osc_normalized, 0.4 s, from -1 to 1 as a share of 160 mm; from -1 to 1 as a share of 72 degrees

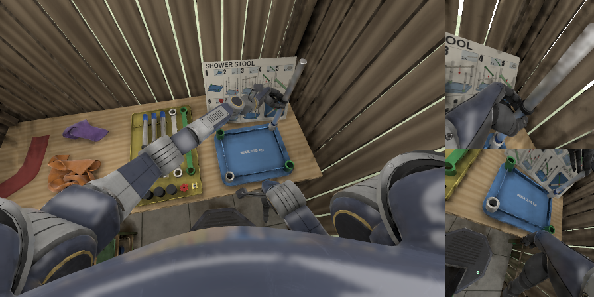R 167 -170 926, -40 2 -92, 88 -26 -39, 96, tips 15 -12 123, 21 106 124, 4 106 125, -13 107 122, -28 104 102. L 544 -305 1012, -24 -88 -40, -97 26 1, 18, tips 15 -31 124, 20 -64 125, 4 -64 125, -12 -60 121, -28 -61 109. Base. Head -6 64. Camera 94 -8 1565, 43 -5 -90, -11 -99 0

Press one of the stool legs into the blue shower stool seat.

[-0.002, 0.001, 0.001, 0.000, 0.000, 0.000, -1.00, 0.000, 0.000, 0.000, 0.000, 0.000, 0.000, 0.000, 0.000, 0.000, 0.000, 0.000, 0.000, 0.000, 0.000, 0.000, 0.002, 0.004, -0.134, 0.001, 0.003, 0.006, 0.95, 0.004, -0.026, -0.023, 0.004, 0.022, -0.015, 0.003, 0.017, -0.005, -0.001, 0.006, -0.003, 0.000, 0.008, 0.000, 0.000, 0.000, 0.000, 0.000, 0.000]
